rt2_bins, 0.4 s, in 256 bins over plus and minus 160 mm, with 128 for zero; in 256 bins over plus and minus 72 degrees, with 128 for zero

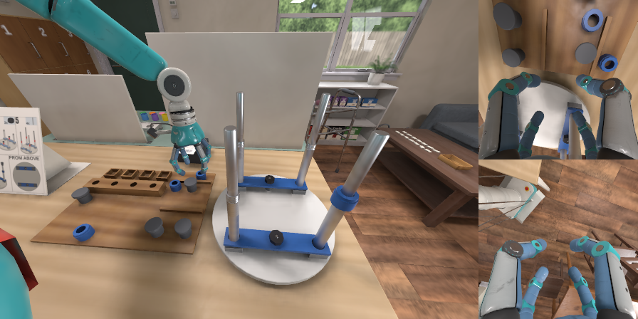R 296 -400 1236, 0 0 -100, 1 -100 0, 47, tips 0 -30 123, 29 0 123, 0 30 123, -30 0 123. L 393 350 933, -6 -11 -99, 18 98 -12, 66, tips 0 40 123, 39 0 123, 0 -39 123, -40 0 123. Base. Head 32 36. Camera 150 46 1221, 69 43 -59, 53 -85 0

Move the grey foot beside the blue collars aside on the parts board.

0 128 128 128 128 128 128 161 128 128 128 128 128 128 128 128 128 128 128 128 140 165 88 137 121 119 123 128 128 128 128 128 128 128 128 128 128 128 128 128 128 128 128 128
